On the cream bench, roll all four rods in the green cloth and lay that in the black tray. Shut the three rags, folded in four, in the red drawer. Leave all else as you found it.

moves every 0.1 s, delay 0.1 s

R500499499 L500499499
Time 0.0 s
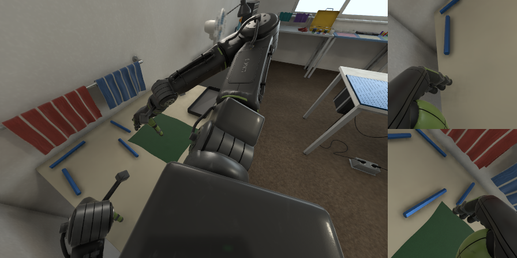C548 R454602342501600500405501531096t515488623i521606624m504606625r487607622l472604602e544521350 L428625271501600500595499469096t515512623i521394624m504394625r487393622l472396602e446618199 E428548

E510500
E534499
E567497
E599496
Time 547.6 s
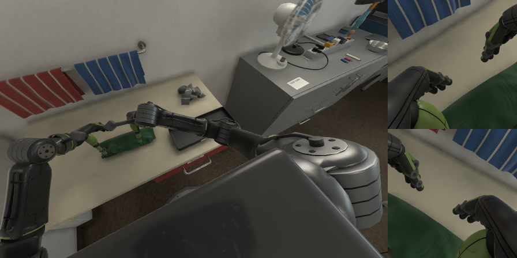C558 R436621326474596487446496584096t515488623i521606624m504607625r487607622l472605602e534604313 L409621314528595510522503403096t515512623i521394624m504394625r487393622l472396602e399607217 E474557

R488499497 L487498498 B495487500
R488499498 L488498498 B495487500
R489498498499500501500 L490499498 B496488500
R490499499 L490499498 B496489500
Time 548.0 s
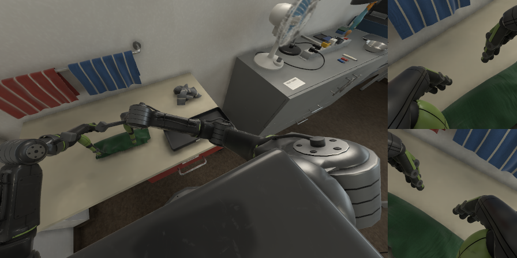C558 R430621325474596487446496584096t515488623i521606624m504607625r487607622l472605602e528603312 L404621314528595510522503403096t515512623i521394624m504394625r487393622l472396602e397606216 E474557

R490499499500500500500 L490499498 B497490500
R492499499 L491498499 B497491500
R493499498 L493498499 B497492500
R494499499 L494499499 B497493500
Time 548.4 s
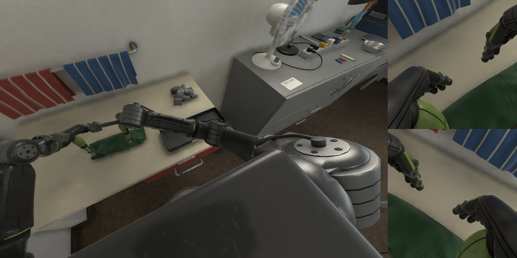C558 R425621325474596487446497584096t515488623i521606624m504607625r487607622l472605602e524602311 L399621313528595510523503403096t515512623i521394624m504394625r487393622l472396602e396604215 E474557

R495498499e495496502 L495499498 B498494500
R496498499 L496499499 B498495500
R497499499 L497499500 B499496500
L499498499
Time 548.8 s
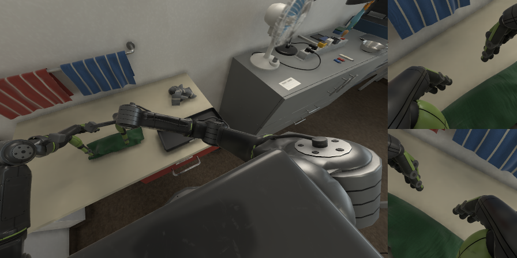C558 R423621324474596487446497584096t515488623i521606624m504607625r487607622l472605602e522601312 L397621313528595510523503403096t515512623i521394624m504394625r487393622l472396602e395604214 E474557

R500499499 L500498499 B499499500
hold
hold
hold
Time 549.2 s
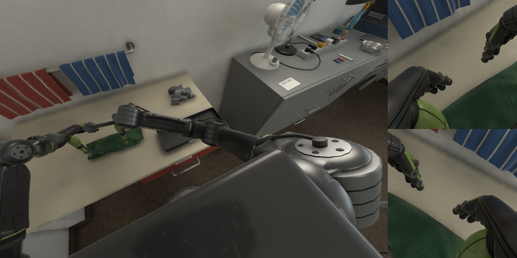C558 R422621324474596487446497584096t515488623i521606624m504607625r487607622l472605602e522601312 L396621313528595510523503403096t515512623i521394624m504394625r487393622l472396602e396603214 E474557

L501499500
hold
R501499500
hold
hold
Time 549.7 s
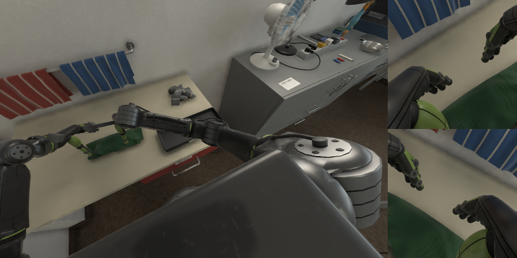C558 R422621324474596487446497584096t515488623i521606624m504607625r487607622l472605602e522601312 L396621313528595510523503403096t515512623i521394624m504394625r487393622l472396602e395603214 E474557

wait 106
R502501500 L502500500
R502503500 L502503501
R502506501501500500500 L503506502501499501500
R502508501 L503507502501499502500
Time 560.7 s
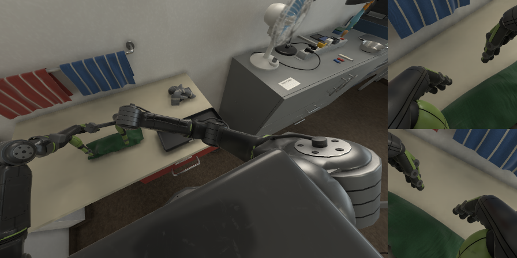C558 R423622324474596487446497584096t515488623i521606624m504607625r487607622l472605602e522601311 L396622313528596510523504403096t515512623i521394624m504394625r487393622l472396602e396604215 E474557

R502510501501500500500 L503509502
R502511501 L503511502500499501500
R502512501501500500500 L502513501500499501500
R501512500 L502512501
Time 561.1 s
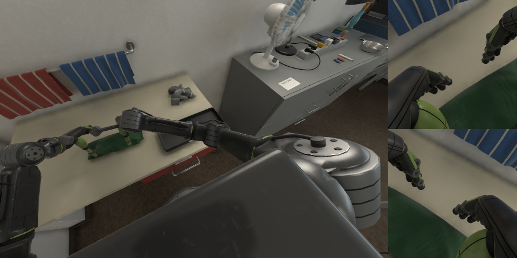C558 R423627325474596488446496584096t515488623i521606624m504607625r487607622l472605602e523603310 L397627314526596511524505403096t515512623i521394624m504394625r487393622l472396602e398605214 E474557

R501512499 L502512501
R501511499 L501512500
R502510500 L501511499
R501509500 L501508499
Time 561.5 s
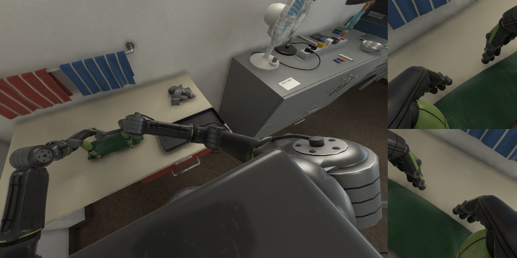C558 R423633325474596489445495584096t515488623i521606624m504607625r487607622l472605602e524605309 L397633314526596511524505403096t515512623i521394624m504394625r487393622l472396602e399607213 E474557

R501506500 L501506500
R501504499 L501504500
hold
hold
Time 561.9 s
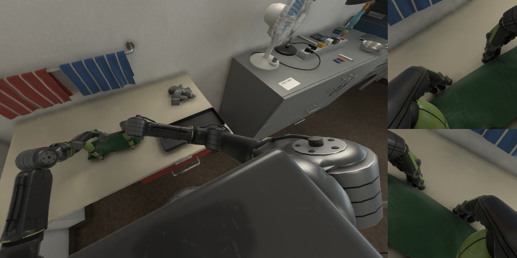C558 R423636325474596489445495584096t515488623i521606624m504607625r487607622l472604602e525606308 L397636314526596511524505403096t515512623i521394624m504394625r487393622l472396602e400608213 E474557

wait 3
L502499500
R502499500
hold
hold
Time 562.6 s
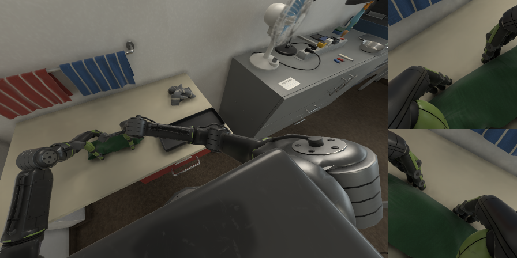C558 R423636325474596489445495584096t515488623i521606624m504607625r487607622l472604602e525606308 L397636315526596511524505403096t515512623i521394624m504394625r487393622l472396602e401608213 E474557

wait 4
R501498500
hold
hold
Rt500506501i500496501m500496500r500496500l500498501 Lt500497501i500503501m500504500r500504500l500502501
Rt500510501i500491501m500495500r500495500l500497502 Lt500495501i500505501m500505500r500505500l500503502
Rt500509501r500495500 Lm500505500
R501499500t500507501i500494500m500495500r500495500 Lt500494501i500506500m500505500r500504500
Rt500507500i500495500m500495500r500495500l500497502 Lt500494500i500505500m500505500r500504500l500503501
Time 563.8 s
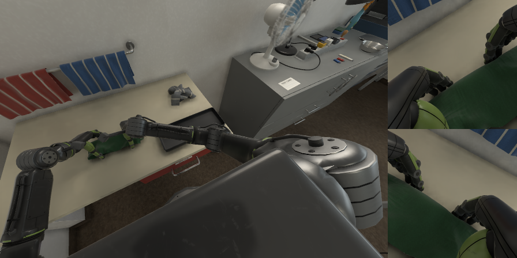C558 R423636325474596489446495584089t515496624i521597625m504602625r487602622l472602604e525606308 L397636315526596511524505403094t515508624i521399625m504399625r487398622l472398604e401608213 E474557

Ri500495500m500495500r500495500l500496502 Lt500494500i500505500m500505500r500504500l501503502
Rt500505500i500495500m500495500r500495500 Lt500495500i500505500m500505500r500504500
Rt500507500i500495500m500495500r500495500l500498501 Lt500495500i500505500m500505500r500504500l500499500
Rt500508500i500494500m500495500r500495500l500498501 Lt500494500i500505500m500505500r500505500l500500501
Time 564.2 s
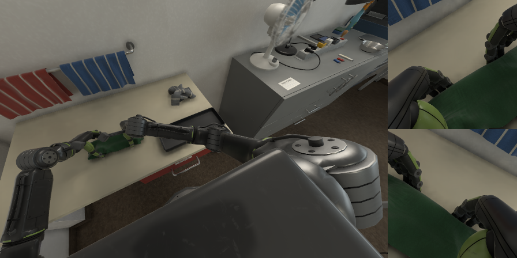C558 R423636326474596489446495584078t515501624i521592625m504597625r487596622l472598606e525606308 L397636315526596511524505403081t515501624i521405625m504405625r487402622l472401605e400608213 E474557

Ri500494500m500495500r500495500 Li500505500m500505500r500505500l500501501
Rt499506500i500494500m500495500r500495500l500497501 Lt500495500i500505500m500505500r500505500
Rt499506500i500494500m500495500r500495500l500496502 Lt500495500i500505500m500505500r500505500l500499500
Ri500494500m500495500r500495500l500497501 Lt500495500i500505500m500505500r500505500l500501501
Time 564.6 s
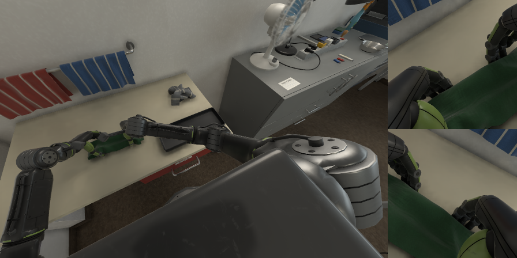C558 R423636326474596489446495584067t516507624i521588625m504591625r487590621l472596607e525606308 L397636315526596511524505403070t515496624i521412625m504411625r488408622l472402606e400608213 E474557

Ri500494500m500495500r500495500l500492502 Lt500495500i500505500m500505500r500505500l500502501
Rt500501500m500495500r500495500l500491502 Lt499495500i500505500m500505500r500505500l500504502
Rm500495500r500495500l500492501 Lt499495500i500505500m500505500r500505500
Ri500494500r500495500l500494500 Li500505500m500505500r500505500l500504502
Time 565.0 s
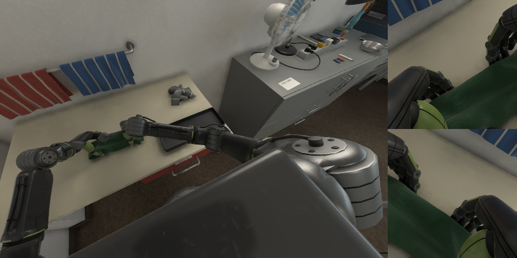C558 R423636326474596489446495584064t515507624i521586625m504587626r488585621l472588609e525606308 L397636315526596511524505403063t516493624i521415625m504416625r488414622l472404606e400608213 E474557

R501500499500500500500t500502500i500499500m500495499r500495500l500496500 Lt499499500i500505500m500505500r500505500l500504502
Rm500495499r500495500l500495500 Li500505500m500505500r500505500l500504502
Rm500495500r500495500l500495500 Lt499499500i499500500m500505500r500505500l500504501
Rm500495500r500495500l500495500 Li500499500m500505500r500505500l500505501
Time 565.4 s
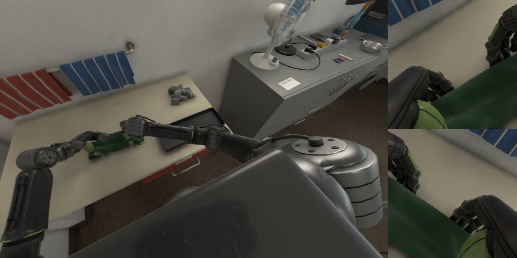C558 R423636326474596489446495584064t516505624i521585625m504584625r488581622l472581609e525606308 L397636315526596511524505403063t516495624i521417625m504418626r488420622l472409609e400608213 E474557

Rt499503500r500495500l500495500 Lt499498500m500506499r500505500l500505500
Rm500495500r500501500l500495500 Lr500505500l500505500
Rt499506501i500498501m500499500r500499500l500504500 Lm500506499r500506500l500504500
Rt500513500i500494500m500497499 Lt499497500r500506499l500505500
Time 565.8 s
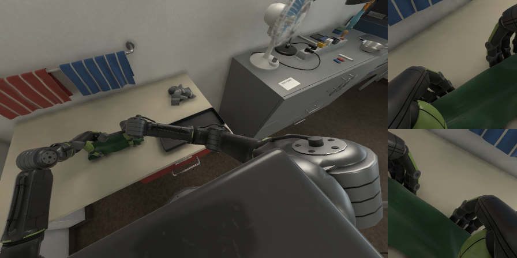C558 R423636326474596489446494584064t516504624i521585625m504582625r488579622l472574609e525606308 L397636315526596511524505403064t516497624i521416625m504420626r488423622l472416609e400608213 E474557

Rt500520499i500491500m501496499r500498500 Ll500505500
Rt500522498i500490499m501494499 L501499500m500505500r500506499l500504500
Lm500505500l500505500
Lm500506500l500505500
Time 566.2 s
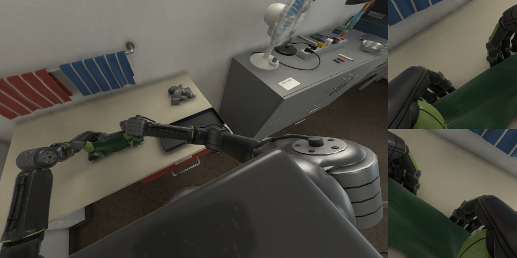C558 R423636325474596489446495584062t516506624i521584625m504583625r488580622l472580609e525606308 L397636315526596511524505403064t516498624i521416625m504422626r487425622l472421609e400608213 E474557

Rl500499500 Lt499496500r500501500l500505500
Li500501500m500502499r500500499l500499500
Lt499488501i500504500m500504499
Lt500481500i500508500m500506498r500502499
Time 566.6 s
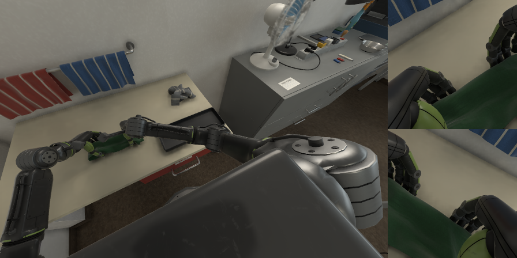C558 R423636326474596489446495584062t516507624i521584625m504583625r488580622l472579609e525606308 L397636315526596511524505403064t516498624i521417625m504422626r487425622l472425609e400608213 E474557

Lt500478499i500509499m500507498
Lt500478499r500502500
Li500507499m501508498l500501500
Lt500478499
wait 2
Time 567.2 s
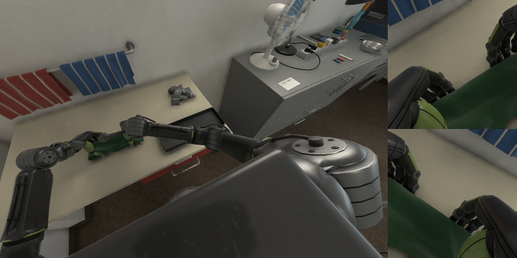C558 R423636326474596489446495584062t516507624i521584625m504583625r488580622l472579609e525606308 L397636315526596511524505403061t516496624i521420625m504422626r487424622l472424609e400608213 E474557

R500500500
L501499500
hold
R501500501
hold
hold
R500500501
hold
hold
L501499500
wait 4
R500500501
hold
hold
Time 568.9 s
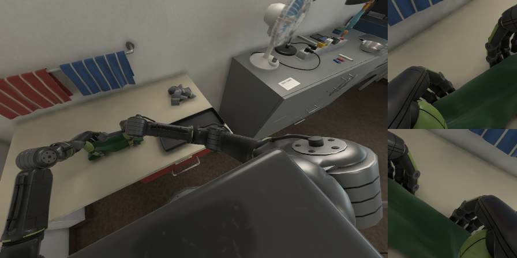C558 R423636326474596489446495584062t515506624i521583625m504583625r488580622l472579609e525606308 L397636315526596511524505403061t516496624i521420625m504421626r487424622l472424609e400608213 E474557

hold
hold
hold
L501500501
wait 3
R501499500 L501499500
R501498500 L501498500
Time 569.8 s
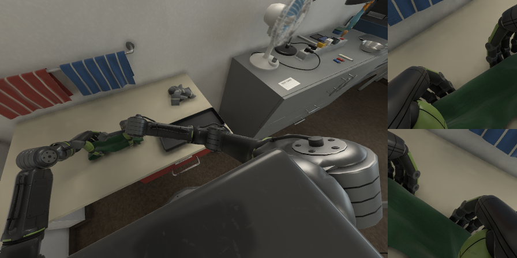C558 R423636326474596489446495584062t515506624i521583625m504583625r488580622l472579609e525606308 L397636315526596511524505403061t516496624i521420625m504422626r487424622l472424609e400608214 E474557

R501497500 L501497500
R501496500 L501497500
R501497500 L501497500i499507500
R501498500t500518499r500498500l500499500 L501499499i499507500m500509499l500501500
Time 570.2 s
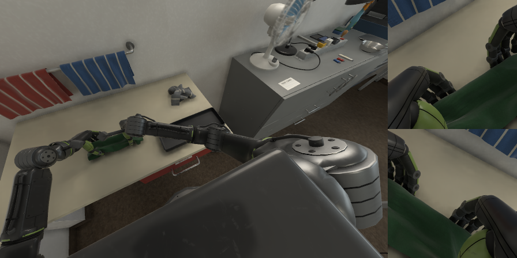C558 R423635326474596489446495584060t516507624i521583625m504583625r488581622l472579609e525605308 L397635315526596511524505403058t517494624i521421625m504422626r487424622l472424609e400608214 E474557

Rt500512500i499495500m500495500 L501500499t499484499i499505500m500509499l500503500
R500498501t499509500i499496500r500499500 L501501499t498491500i500502500r500501500
R501498501 L501501499l501504500
R501498500i500496500 L501500499i500502500m500509499r500501500
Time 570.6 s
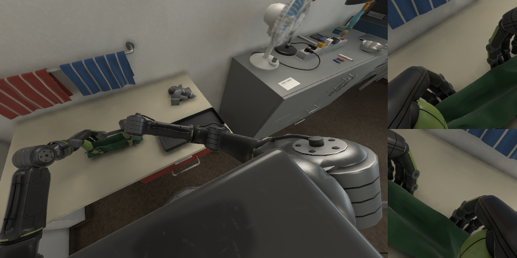C558 R422634326474596489445495584059t516508624i521582625m504583626r487581622l472578609e524605309 L397633315526596511524505403051t517490625i521424625m504423626r487425622l472427609e399607214 E474557

R501497500t500511500i500496500m500495499r500499500 L502499499t498490499
Rt500512500i500495500 Lt498489499i500503500l500501500
Rt500513499i500495500m500494499r500498500l500499500 L501500499t499488498i500504499m500509498r500501500l500502500
Rt500513499i500495500m500494499 Lt499487499i500505499m500510498r500502500
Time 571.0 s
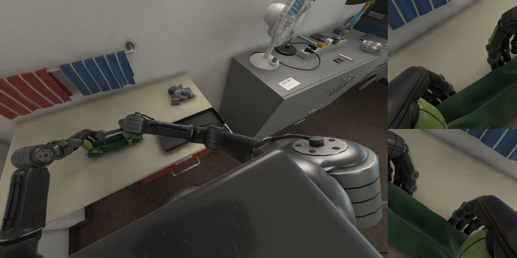C558 R423633326474596489446495584056t516510625i521580625m504582626r487580622l473578609e524605309 L397633315526596511524505403047t516487624i521426625m504425626r487426622l473429609e399607214 E474557

Rt500515498i500494499m500493499l500498500 Lt499487499i500505499m500511498l500503500
Rt500516498i500493499m500492499r500498499 Lt499487499i500504500
Rt500517498i500493499m500492499l500498500 Lt499486498i500505500m501511498r500502500l500503500
R501501499t499514498i500493500m500490499r500498500l500496500 Lt500486497i500506499m501512497l500503500
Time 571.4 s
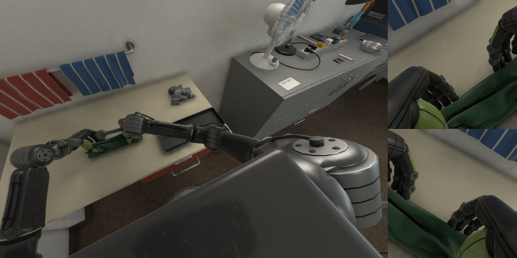C558 R422633326474596489446495584045t517518624i521575625m504580626r487579622l473577609e524605309 L397632315526596511524505403036t517480624i521431624m503429626r487428622l473432609e399607214 E474557

Rt499509499i500496500m500491499 Lt500486497i500507499m501513497r500502500l500504500
Rt499509499i499496500m500491499l500496500 L502503498500500500500t500488497i500507499m500513497r500502500l500504500
Rt499510498i500497499m500491498r500498500l500496500 Lt500492498i500505499m500509498l500504500
Rt499508499i500496500m500492499l500496500 Li500504499m500506499r500502500l500504500
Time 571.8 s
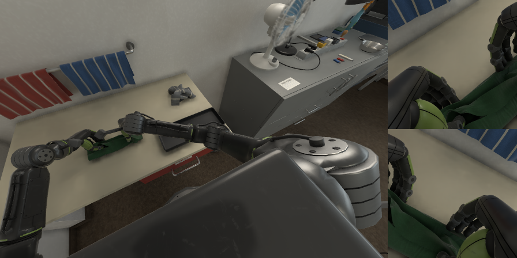C558 R422632326474596489445495584034t517524623i521570625m504575626r488577622l473573609e524605309 L397633315526596511524505403013t517466621i521438624m504439624r487430622l472436609e399607214 E474557

Rt499502500i500499500m500493499l500497500 Lt499499501i500502500m500505500l500504500
Rr500499500l500498500 Lt499502501
Rt499503500i499500500m500493499l500498500 Lt499500501m500504500r500501500l500503500
Ri500499500m500493499l500498500 Lt499502501l500503500
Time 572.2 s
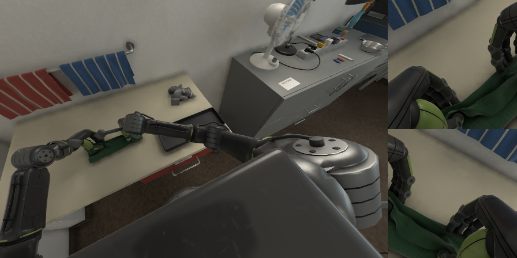C558 R422632326474596489445495584031t516525624i521568625m504574626r488576622l473569609e524605309 L397633315526596512524506403007t517464622i521441624m504443624r487432622l472441609e399607214 E474557

Rr500499500 Lt499502501i500500501l500503500
Rt499504499m500492498l500498500 Li500501501m500504500r500501500l500503500
R502503499t499505499i500499500
Rr500499500 Lt499499500m500504499l500502500
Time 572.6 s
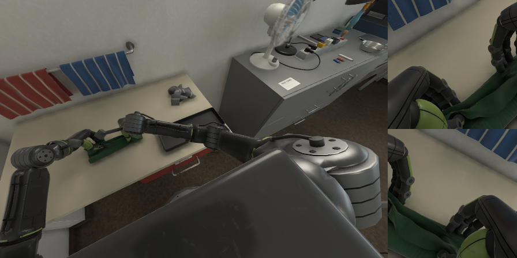C558 R422632326474596489445494584031t516525624i521567625m504574626r488575622l473567609e524605309 L397633315526596512524506403008t516466622i521441625m504444625r487433621l472444609e399607214 E474557

Li500502499m500504499
Lr500501500
Rr500499500
R502502499499500499500t499503500i500501500m500493499l500502500 L501501498498500500500t499502501i500497501m500498500r500499500l499495500
R502501500499500498500t499500500i500503500m500495499r500498500l500505500 L501500498497500500500t499507501i500491501m500489500r500497500l499489500
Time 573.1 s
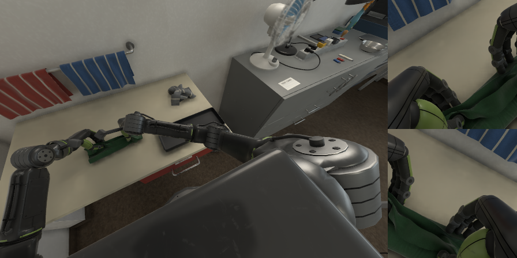C558 R422632326474596489445495584030t516525624i521566625m504574626r488573622l473566609e524605309 L397632315526596512524506403007t516466623i521443624m504445625r487434621l472446609e399607214 E474557

R502500501498500497500t499499500i500504500m500496499r500497500l500507500 L501498498496500500500t499510501i500488501m500488499r500496500l500486500
R502499500497500497500i500503501l500505500 L502496498496500500500t499510501m500487500l500489500
R501498500497500497500t499500500m500496499 L502494498496500500500t500506501l500491500
R501497501497499497500t499502500m500498499r500495500l500496500 L501494498496500500500l501495500
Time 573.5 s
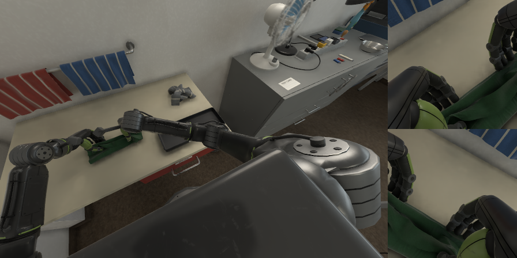C558 R423632326478596486445500584033t516523624i521570625m504572626r488571622l473572609e523603309 L398632314526596506524500403029t515476624i521431625m504432625r487430621l472432609e399606215 E474557

R501496501t500507499i500497499m500498499 L501495499m500499500
R501497500498500499500t500508499r500496500 L501496499498500500500t500499500
Rt500504499i500498499r500498500l500498500 Ll500499500
R501498500500500500500
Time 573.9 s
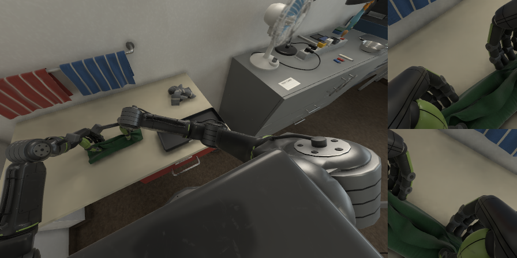C558 R423631327481597482445504583024t515529623i521568625m504570625r488566622l473568609e521602310 L397631314526597502524496403032t515477625i521430625m504430625r487430622l473428609e397605217 E474557

Rt500498501r500499500l500498500
Rt500498501i500501501m500500501
Rt500498501
R501498501499498498500r500499500e498494505 L501498500498500501500
R502498502497497496500i500499500m500499500r500498500l500499500 L501498500495500501500
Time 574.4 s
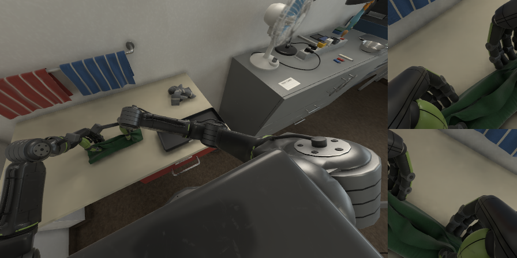C558 R423631327481597483444504583027t515528624i521568625m504570625r488565622l473566609e521602310 L397631313526597502524496403031t515476625i521430625m504430625r487430622l472427609e397605217 E474557

R503498503496496495500m500498500 L500498500493500500500
R503498502496495494500l500499500 L500498498492500500500
R504498496497496496500r500499500 L503498493
R506499491t500501500l500499500 L506498490
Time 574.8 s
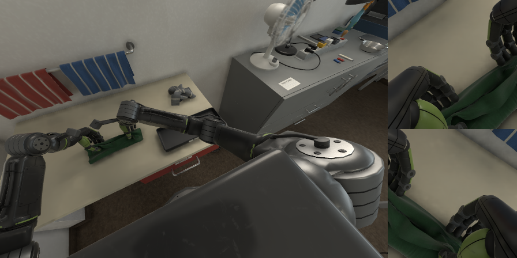C558 R424631328489597477440513579026t515527624i521568625m504568625r488563622l473565609e519598313 L397630313525596493524486404031t515476625i521430625m504430625r487430622l472427609e396603221 E474557

R507499489 L507498488
R507499488 L507499488
R506500488i500499500 L507500489
R506500489r500499500 L506500490
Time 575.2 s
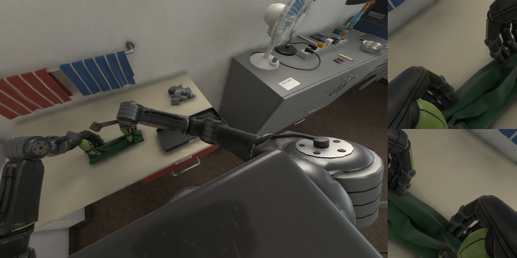C558 R426631323491596475439514578025t515528624i521568625m504568625r488562622l473564609e521600312 L399630308525596492524486404031t515476625i521430625m504430625r487430622l472427609e396604217 E474557

R506499489 L506499490
R507499489m500499500l500499500 L506499489
R507499489 L506498489
R506499489 L507499489
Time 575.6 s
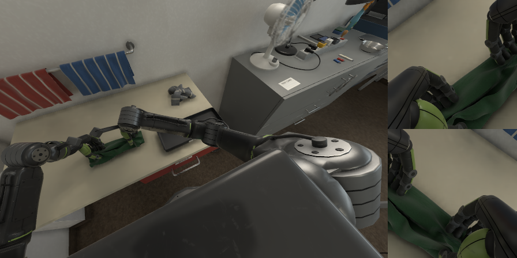C558 R428631318491597476439514578024t515528624i521567625m504567625r488562622l473564609e522602311 L402630304525596492524486404031t515476625i521430625m504430625r487430622l472427609e396604212 E474557

R506499489 L507499489
R507499489 L506498489
R506498489 L506497489
R505496489 L506496490
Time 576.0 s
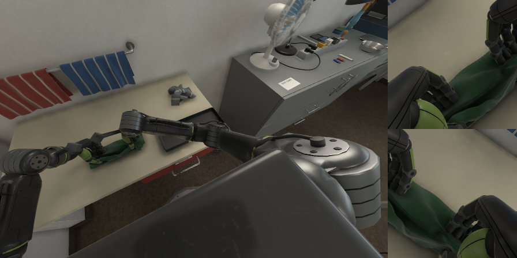C558 R431631314491597476439514578024t515528624i521567625m504567625r488562622l473563609e524604310 L404630299525596492524486404031t515476625i521430625m504430625r487430622l472427609e396604208 E474557

R505493492 L505493493500500501500
R503490495501500501500 L503490496501500501500
R502489499502500502500e500496504 L501489498503500501500
R501490500503500502500 L501491500503500501500
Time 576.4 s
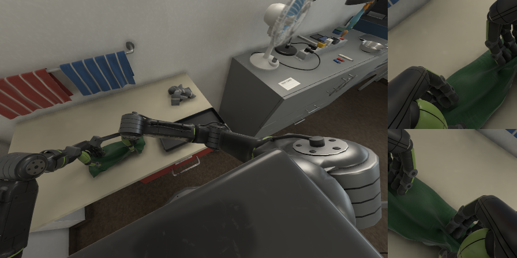C558 R432628311490597476439513578024t515528624i521567625m504567625r488562622l473563609e525604309 L405628296524597493524487404031t515476625i521430625m504430625r487430622l472427609e396603205 E474557

R501492501t500496500i500503500m500503500r500509500l500509500 L501493501502500501500
R501495501501500501500 L501494501502500500500
R501497500501500501500
L501499499
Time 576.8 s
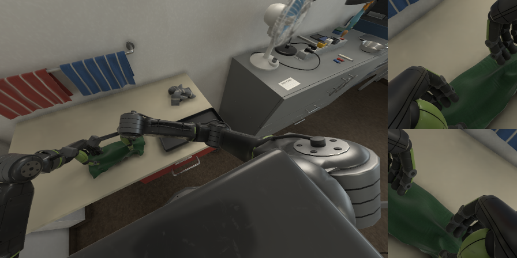C558 R432625311488597479439510579028t515525624i521569625m504569625r488568622l473570609e525603311 L405625297524597497524491403031t515476625i521430625m504430625r487430622l472427609e395603204 E474557

hold
hold
R501499498499500500500 L502499498499500500500
R502500496498500499500 L503500497498500500500
